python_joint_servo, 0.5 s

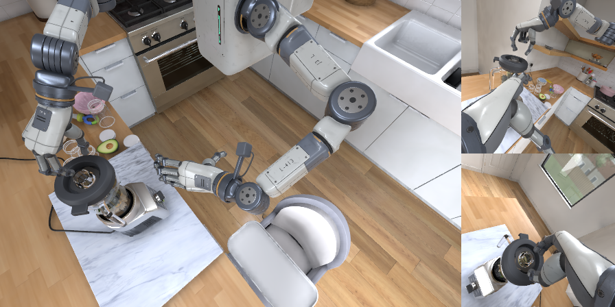R joints 96 -4 -93 54 -107 59 -144, 578 124 1369, 6 -2 -100, 88 47 4, 39, tips 16 20 124, 24 74 126, 7 74 125, -10 40 66, -21 40 59. L joints 36 82 -61 89 -15 64 133, 353 237 1303, -34 -78 -52, -86 48 -17, 96, tips 15 37 106, 21 -130 107, 4 -131 108, -12 -131 104, -31 -125 83. Torso joints 922. Camera 478 535 1825, -34 -38 -86, -77 64 1
right.servo_j([1.684, -0.078, -1.618, 0.935, -1.871, 1.030, -2.521])
right.gripper.move(0.039)
right.move_thumb(0.016, 0.020, 0.124)
right.move_index(0.024, 0.074, 0.126)
right.move_middle(0.007, 0.074, 0.125)
right.move_ring(-0.010, 0.040, 0.066)
right.move_little(-0.021, 0.040, 0.059)
left.servo_j([0.626, 1.439, -1.063, 1.552, -0.270, 1.110, 2.314])
left.gripper.move(0.096)
left.move_thumb(0.015, 0.037, 0.106)
left.move_index(0.021, -0.130, 0.107)
left.move_middle(0.004, -0.131, 0.108)
left.move_ring(-0.012, -0.131, 0.104)
left.move_little(-0.031, -0.125, 0.083)
torso.move(0.922)

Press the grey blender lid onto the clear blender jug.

right.servo_j([1.801, 0.333, -1.618, 1.652, -1.918, 1.168, -2.216])
right.move_thumb(0.016, 0.019, 0.124)
right.move_middle(0.007, 0.075, 0.125)
right.move_little(-0.021, 0.039, 0.058)
left.move_middle(0.004, -0.130, 0.108)
left.move_ring(-0.012, -0.131, 0.105)
left.move_little(-0.031, -0.125, 0.084)
